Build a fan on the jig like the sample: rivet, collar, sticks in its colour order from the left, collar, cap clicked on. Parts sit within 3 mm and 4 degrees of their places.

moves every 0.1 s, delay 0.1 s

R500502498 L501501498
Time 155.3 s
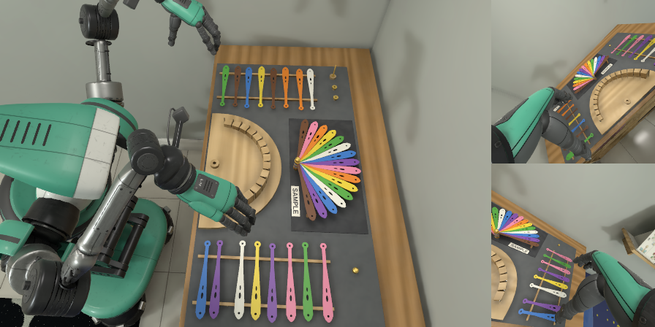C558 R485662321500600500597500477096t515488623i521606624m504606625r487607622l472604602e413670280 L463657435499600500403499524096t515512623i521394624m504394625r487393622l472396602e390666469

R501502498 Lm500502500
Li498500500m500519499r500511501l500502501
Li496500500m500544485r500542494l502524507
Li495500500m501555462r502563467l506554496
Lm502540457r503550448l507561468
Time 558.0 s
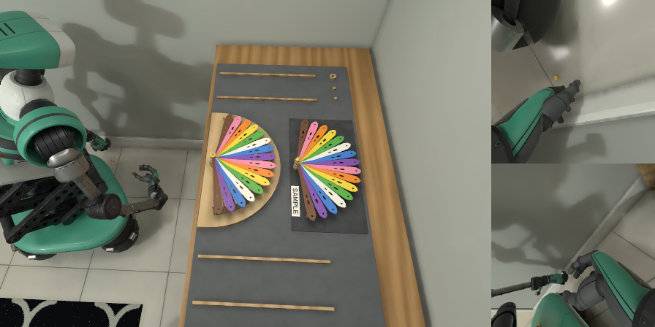C558 R369863461410506542542534584033t515523625i524571625m506570626r490540566l479539560e370788380 L286918548500555584469421552021t568410584i531371609m506376622r484403621l465423603e264791502

Li503484486m500472481l486455480
Lt501501501i501495495m500492492r498487488l495486488
Lt501501500m500496496r499493493l498494493
Lr499496495
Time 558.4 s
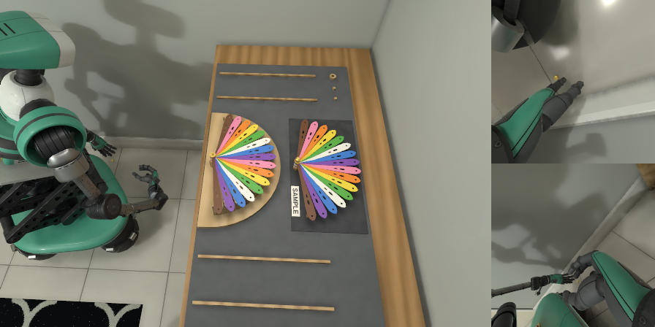C558 R369863461410506542542534584033t515523625i524571625m506570626r490540566l479539560e370788380 L286918548500555583469421552047t569412586i534355594m506344599r477354596l451378584e264791502

hold
Le499499504
Lr500498497e499498509
Le499498512
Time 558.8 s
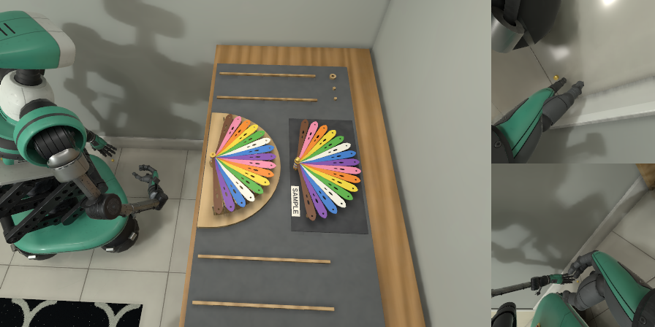C558 R369863461410506542542534584033t515523625i524571625m506570626r490540566l479539560e370788381 L286918548500555583469421552048t569412586i534355595m506344599r477354597l451376582e264791504

Le500498513
Le500498513
L500499501e501498514
Le502498514
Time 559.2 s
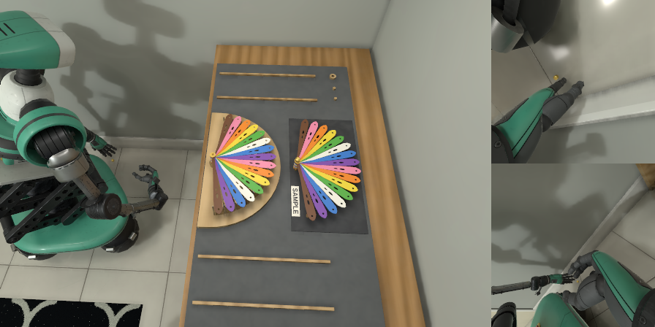C558 R369863461410506542542534584033t515523625i524571625m506570626r490540566l479539560e370788381 L286918548500555584469421552048t569412586i534355595m506344599r477355597l451376582e264790509

L500500500e504499512
L500503500e508501506
L500506500e512504500
L501509501501500500500
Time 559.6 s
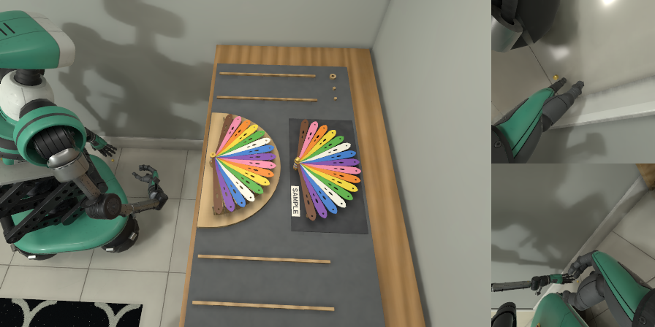C558 R369863461410506542542534584033t515523625i524571625m506570626r490540566l479539560e370788381 L286919548500555584469421552048t569412586i534355595m506344599r477355597l451376582e267790512

L500510499500500500500
L500509498
L499506499
L501503499
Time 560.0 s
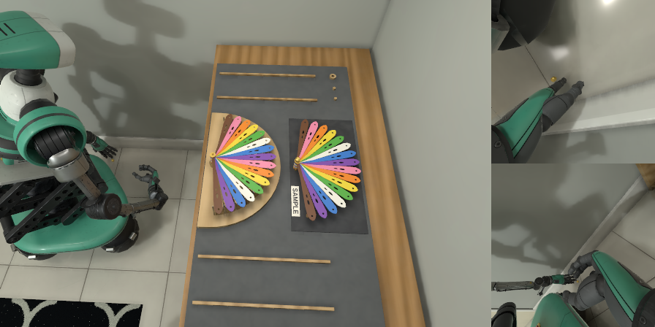C558 R369863461410506542542534584033t515523625i524571625m506570626r490540566l479539560e370788380 L286922548500555584469420552048t569412586i534355595m506344599r477355597l451376582e276792509

L500501497
L500501493499500499500
L501502490498500498500
L501502489498500497500
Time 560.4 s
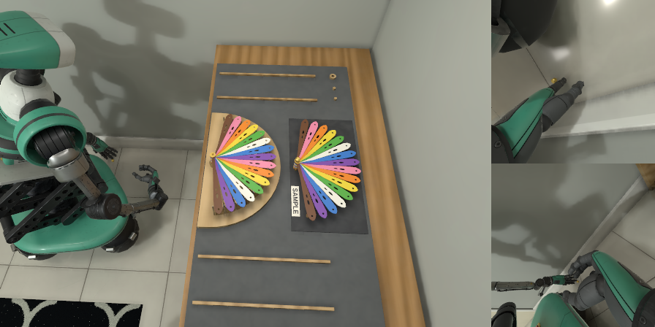C558 R369863461410506542542534584033t515523625i524571625m506570626r490540566l479539560e370788380 L286923545501556583468422553048t569412586i534355595m506344599r477355597l451376582e277793508

L501502488498500497500
L500502488
L501501489499500498500
L501501493499500498500
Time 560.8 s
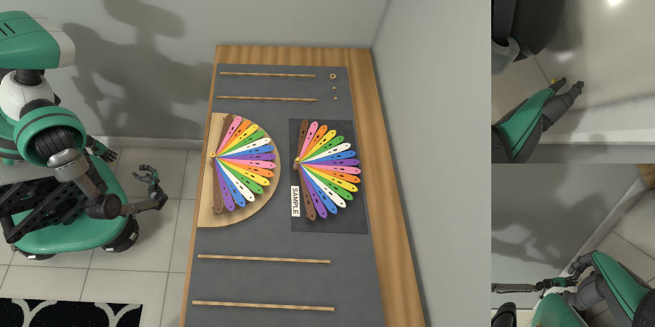C558 R369863461410506542542534584033t515523625i524571625m506570626r490540566l479539560e370788381 L287924540503557582465424555048t569412586i534355595m506344599r477355597l451376582e277793507

L500500497
L500498499
L499495499
L499491501
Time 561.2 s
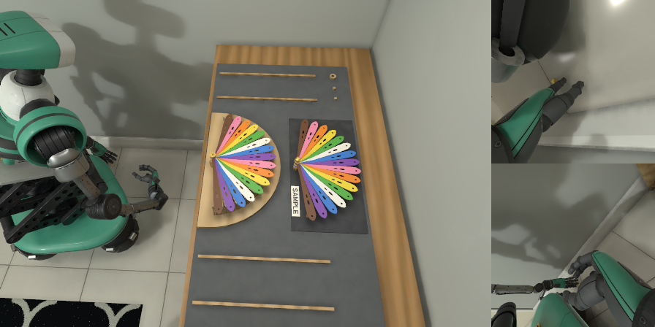C558 R369863461410506542542534584033t515523625i524571625m506570626r490540566l479539560e370788381 L286923539503558581464424555048t569412586i534355595m506344599r477355597l451376582e273792508

L500489503e470493502
L500490504
L501492503
hold
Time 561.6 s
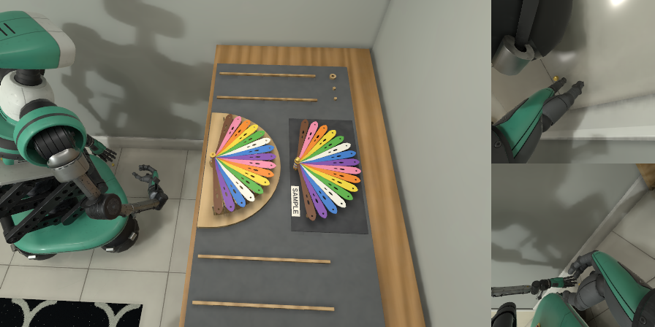C558 R369863461410506542542534584033t515523625i524571625m506570626r490540566l479539560e370788380 L286919541503558581464425555048t569412586i534355595m506344599r477355597l451376582e264790509

hold
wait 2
L500500499
L501500497500500501500
L503499495
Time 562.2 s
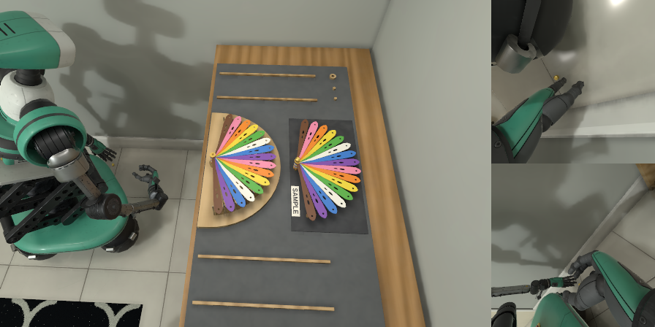C558 R369863461410506542542534584033t515523625i524571625m506570626r490540566l479539560e370788380 L287919540503558581465424555048t569412586i534355595m506344599r477355597l451376582e263790508

L505499493499500502500
L505499492499500503500
L506499492499500503500
L504500493500500502500
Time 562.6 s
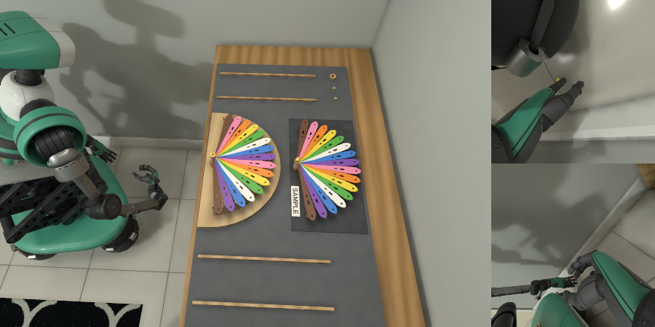C558 R369863461410506542542534584033t515523625i524571625m506570626r490540566l479539560e370788380 L288919537501559581467424556048t569412586i534355595m506344599r477355597l451376582e263790508

L503500496
hold
L501501500
L500503500
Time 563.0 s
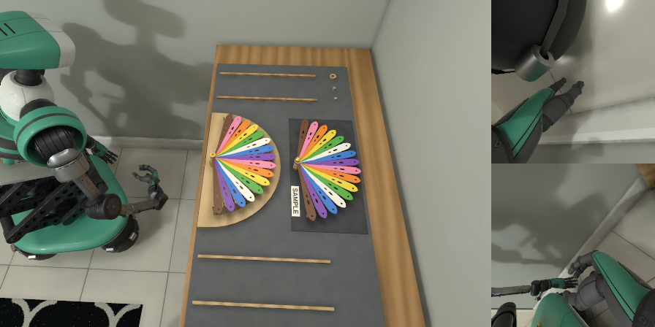C558 R369863461410506542542534584033t515523625i524571625m506570626r490540566l479539560e370788380 L289919536501559581468423556048t569412586i534355595m506344599r477355597l451376582e264790508

L500504500
L500503500
L500502500
hold
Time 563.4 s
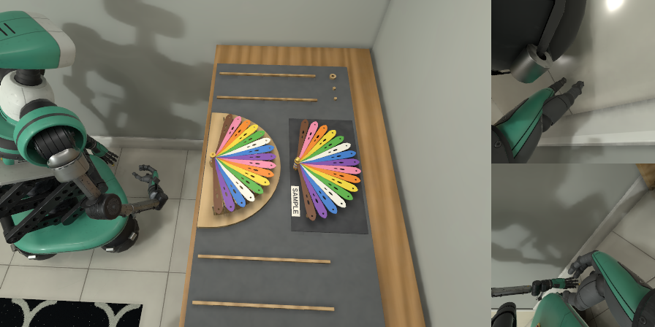C558 R369863461410506542542534584033t515523625i524571625m506570626r490540566l479539560e370788380 L289920536501559581468423556048t569412586i534355595m506344599r477355597l451376582e266791507

hold
L501499500
L502499501
L503499501
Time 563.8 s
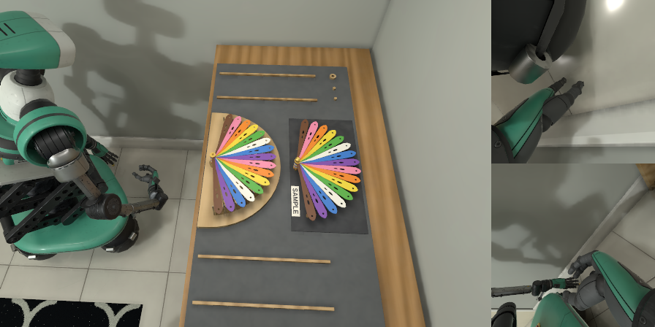C558 R369863461410506542542534584033t515523625i524571625m506570626r490540566l479539560e370788380 L290921536501559581468423556048t569412586i534355595m506344599r477355597l451376582e266791507

L504499501
L505499500
L505500500
L505500500
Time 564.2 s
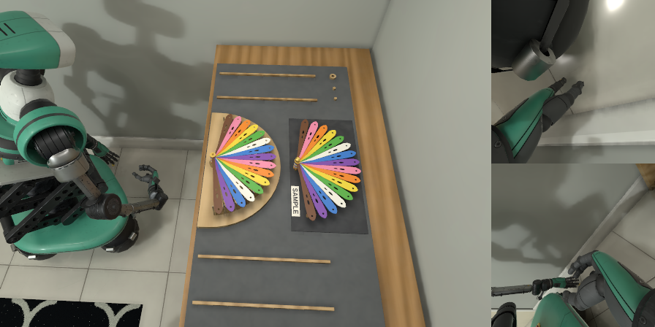C558 R369863461410506542542534584033t515523625i524571625m506570626r490540566l479539560e370788380 L291920536501559581468423556048t569412586i534355595m506344599r477355597l451376582e267791507

L505500501
L505500501
L505500501
L505499501
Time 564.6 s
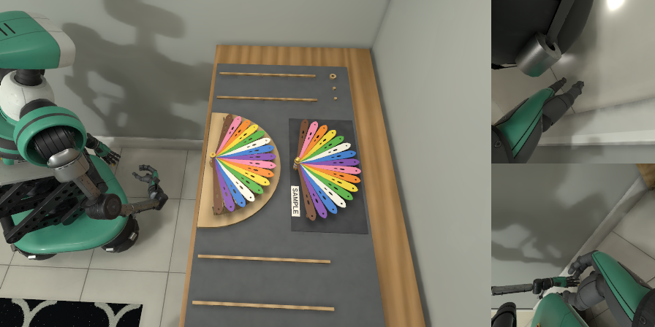C558 R369863461410506542542534584033t515523625i524571625m506570626r490540566l479539560e370788380 L293921536501559581468423556048t569412586i534355595m506344599r477355597l451376582e268791507

L505498501
L505496501
L504495500
L503494500
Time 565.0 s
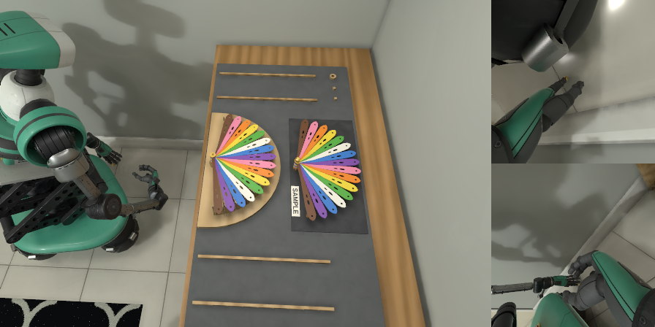C558 R369863461410506542542534584033t515523625i524571625m506570626r490540566l479539560e370788380 L295920537501559581468423556048t569412586i534355595m506344599r477355597l451376582e267791508

L502495500
L502497501
hold
hold
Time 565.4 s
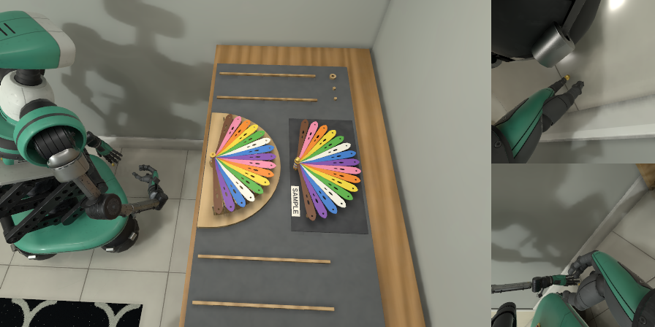C558 R369863461410506542542534584033t515523625i524571625m506570626r490540566l479539560e370788380 L296918537501559581468423556048t569412586i534355595m506344599r477355597l451376582e266790509

hold
L497500500
L494500499
L489501498
L487502498
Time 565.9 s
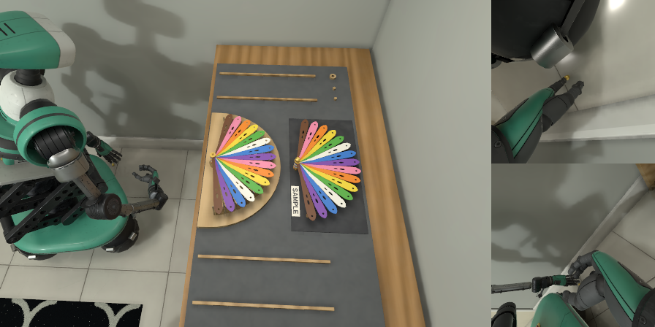C558 R369863461410506542542534584033t515523625i524571625m506570626r490540566l479539560e370788380 L295918537501559581468423556048t569412586i534355595m506344599r477355597l451376582e265790509

L487503498
L490503499
L493503499
L496504499
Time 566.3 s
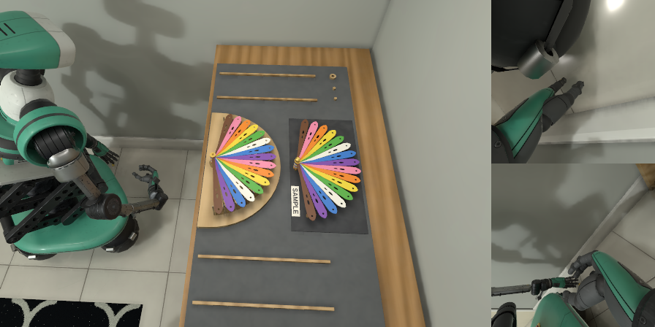C558 R369863461410506542542534584033t515523625i524571625m506570626r490540566l479539560e370788380 L290919536501559581468423556048t569412586i534355595m506344599r477355597l451376582e265790507

L498504500
L500503500
L500502500
hold
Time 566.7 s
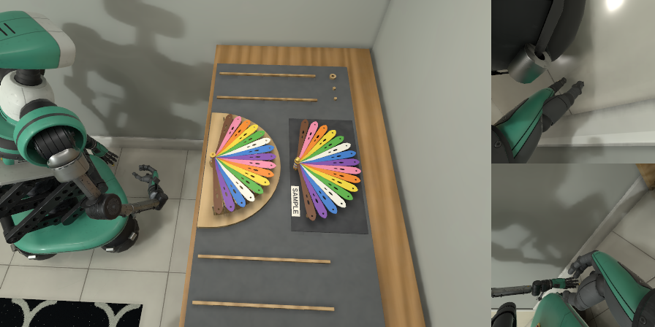C558 R369863461410506542542534584033t515523625i524571625m506570626r490540566l479539560e370788380 L290921536501559581468423556048t569412586i534355595m506344599r477355597l451376582e267791506

hold
Lm500499498
Lm500498497
Lm500498497
Lm500498497
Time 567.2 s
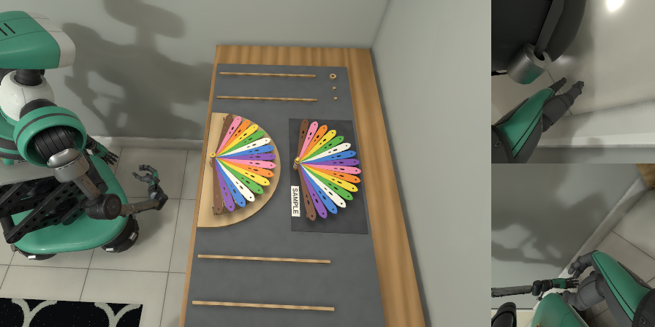C558 R369863461410506542542534584033t515523625i524571625m506570626r490540566l479539560e370788380 L289921536501559581468424556047t569412586i534355595m505344600r477355597l451376582e267791506

L500500500m500498497
Lm501498496
hold
Lm501498495
Lm501498495
L501500500m501498495
L502499501m501497494
L503499501m500497494
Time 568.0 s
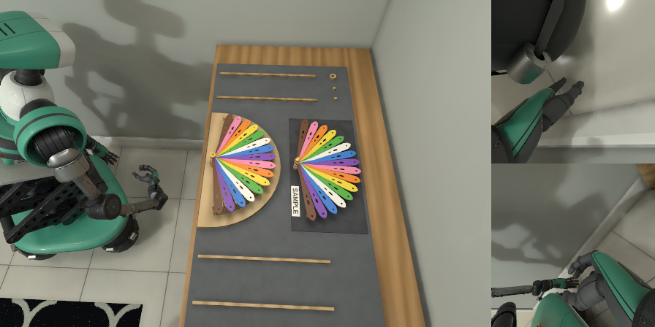C558 R369863461410506542542534584033t515523625i524571625m506570626r490540566l479539560e370788380 L290921536501559581468424556047t569412586i534355595m506344600r477355597l451376582e267791506

L504499501m500496493
L504500500m499496491
L504500500m499495490
L504500500m500496492
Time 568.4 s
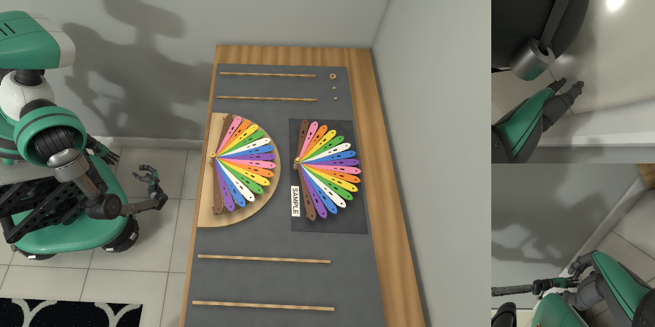C558 R369863461410506542542534584033t515523625i524571625m506570626r490540566l479539560e370788380 L291921536501559581468424556049t569412586i534355595m506340592r477355597l451376582e268791506

L504499501m500499498
L504500501m500500502
L504500501m500501504
L504500500m500503506
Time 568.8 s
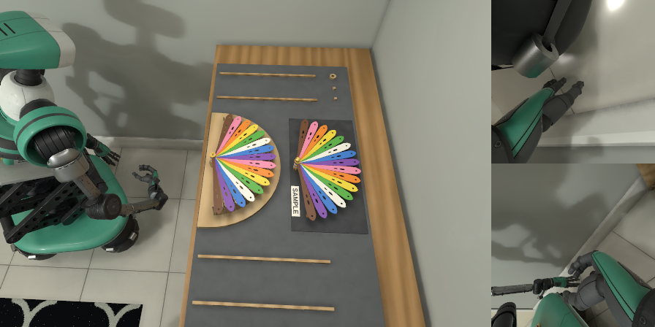C558 R369863461410506542542534584033t515523625i524571625m506570626r490540566l479539560e370788380 L293921537501559581468423556050t569412586i534355595m506338591r477354597l451376582e269792507

L504500500m500504507
L504500500
L504500500
L504499500
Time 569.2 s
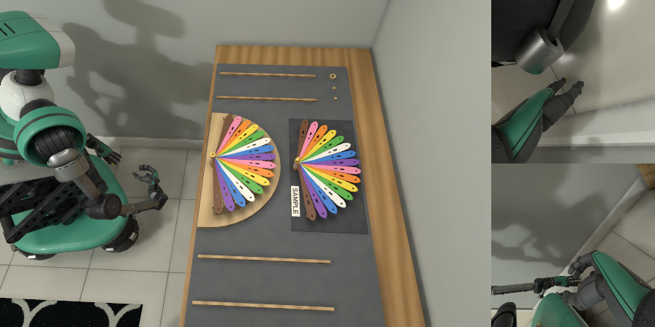C558 R369863461410506542542534584033t515523625i524571625m506570626r490540566l479539560e370788380 L294921537501559581468423556048t569412586i534355595m506343597r477354597l451376582e270792507

L505497501
L505496501
L504495501
L504494501
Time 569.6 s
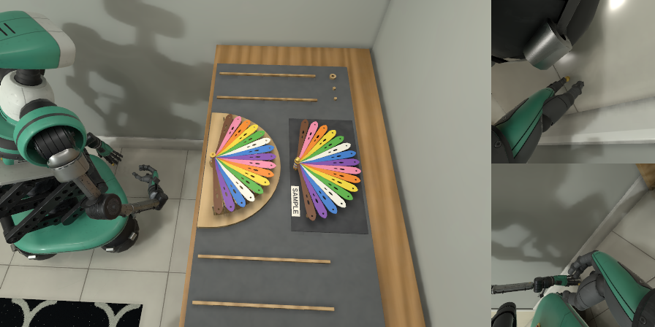C558 R369863461410506542542534584033t515523625i524571625m506570626r490540566l479539560e370788380 L296920537501559581468423556048t569412586i534355595m506343597r477354597l451376582e269791508

L504494501
L504494500
L503495500
L502496501
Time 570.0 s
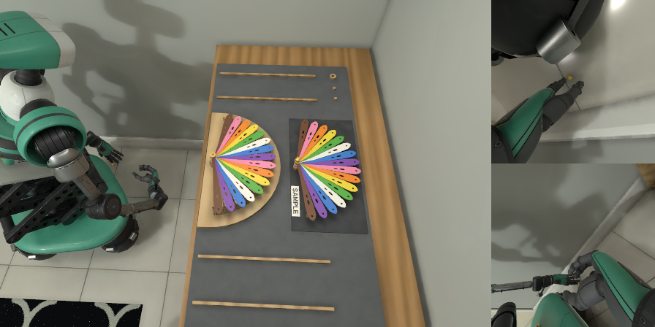C558 R369863461410506542542534584033t515523625i524571625m506570626r490540566l479539560e370788380 L298918537501559581468423556048t569412586i534355595m506343597r477354597l451376582e266790510

hold
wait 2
Rt504502500i500504500m500501500
Rt528514498i502523500m500512503r500499505l500499501
Rt547535486i503546492m500543501r498507532l499500516
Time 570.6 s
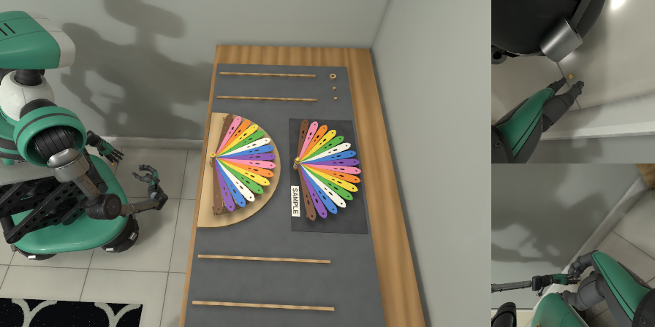C558 R369863461410506542542534584033t518524625i524574626m506571626r490540566l479539560e370788380 L298917537501559581468423556048t569412586i534355595m506343597r477354597l451376582e266790510

Rt546553469i502556480m499562490r494547553l492521539
Rt520560457i501546474m498560478r490592533l482563536
Rt495549462i500525481m498535481r490593498l481577511
Ri500511490m499515489r499558477l485558487
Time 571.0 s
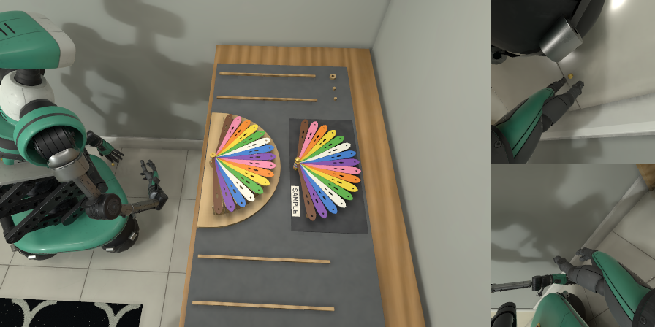C558 R369863461410506542542534584038t570584589i527636605m505640614r481608620l466579605e370788380 L298917537501559581468423556048t569412586i534355595m506343597r477354597l451376582e266790510

Rt492510492i500501499l496520489
Rt498501500i499483511m500492505r503501499l498506495
Rt502497503i497460513m500468512r503480512l502494504
Rt504494504i497455505m500452506r504456514l506475509
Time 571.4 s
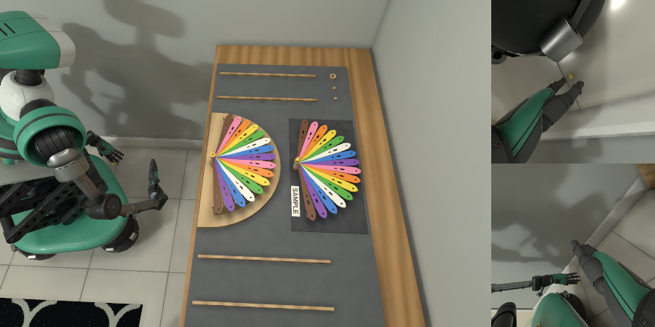C558 R369863461410506542542534584019t560602575i526630608m504642612r482641602l458618590e370788380 L298917537501559581468423556048t569412586i534355595m506343597r477354597l451376582e266790510

Rt504495504i498464496m500454497r504450503l509458504
Rt504497501i499480495m500473494r502462494l507464495
Rm500488497r501480493l504478493
Rt501499501i500494497m500493498r500491497
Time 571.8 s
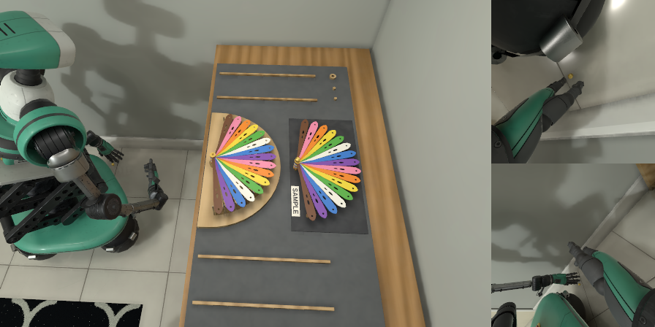C558 R369863461410506542542534584000t564597579i523585607m504589613r486585608l467574593e370788380 L298917537501559581468423556048t569412586i534355595m506343597r477354597l451376582e266790510

Rt500499501l501497499
Rl501499499
R498499501500499500500
R495499503500497500500
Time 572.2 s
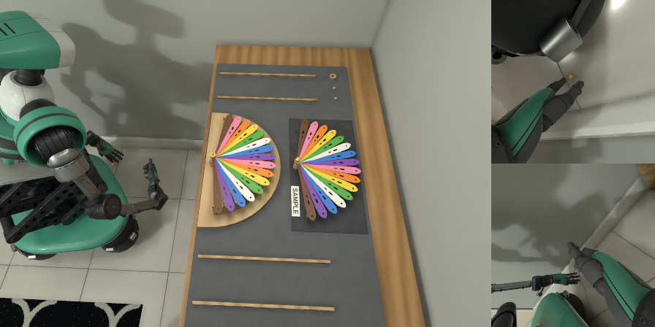C558 R369863461410506542542534584000t564596580i523580605m504584611r486579606l468569591e370788380 L298917537501559581468423556048t569412586i534355595m506343597r477354597l451376582e266790510

R492498505500494499500
R489498506500492499500
R486497508500490498500
R483497509500488498500e500503510
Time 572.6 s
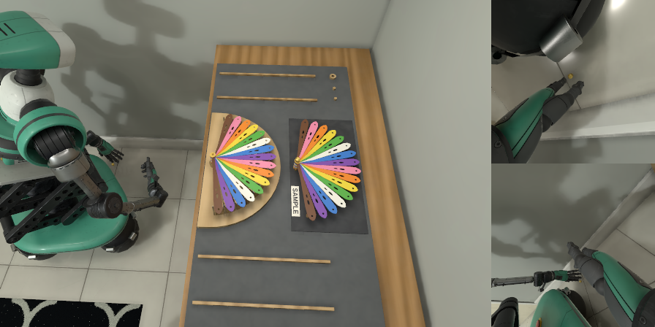C558 R365863463406507534535534587000t565596580i523580605m504584611r486579606l468569591e372788383 L298917537501559581468423556048t569412586i534355595m506343597r477354597l451376582e266790510

R482497510500485497500e500504513
R480497510500483496500e502503514
R479497510499481495500e505502515
R479498509499480493500e505502517
